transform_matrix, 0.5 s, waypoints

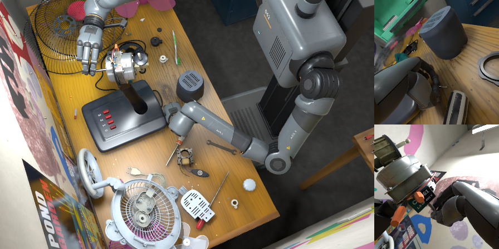R 729 -40 397, 40 71 -58, 16 57 81, 1, tips 17 39 123, 24 56 124, 6 57 124, -14 43 56. L 479 33 3, 1 0 -100, 1 100 0, 0, tips 17 -39 107, 24 -50 109, 6 -44 66, -13 -41 59. Base. Camera 675 587 1384, -16 -35 -93, -94 33 4
right matrix: -0.905 0.156 0.397 0.729 0.410 0.569 0.713 -0.040 -0.114 0.808 -0.578 0.397; gripper: 0.001; thumb: 0.017 0.039 0.123; index: 0.024 0.056 0.124; middle: 0.006 0.057 0.124; ring: -0.014 0.043 0.056
left matrix: -1.000 0.013 0.008 0.479 0.013 1.000 -0.005 0.033 -0.008 -0.005 -1.000 0.003; gripper: 0.000; thumb: 0.017 -0.039 0.107; index: 0.024 -0.050 0.109; middle: 0.006 -0.044 0.066; ring: -0.013 -0.041 0.059
base: 0.000 0.000 0.000

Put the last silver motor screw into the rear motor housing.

right matrix: -0.905 0.159 0.395 0.728 0.411 0.569 0.712 -0.042 -0.112 0.807 -0.580 0.398; gripper: 0.000; thumb: 0.021 0.066 0.110; index: 0.023 0.040 0.117; middle: 0.006 0.044 0.118; ring: -0.013 0.043 0.056
left matrix: -1.000 0.014 0.009 0.472 0.014 1.000 -0.005 0.035 -0.009 -0.005 -1.000 0.035; gripper: 0.001; thumb: 0.018 -0.040 0.106; index: 0.024 -0.048 0.107; middle: 0.006 -0.045 0.065; ring: -0.013 -0.041 0.058
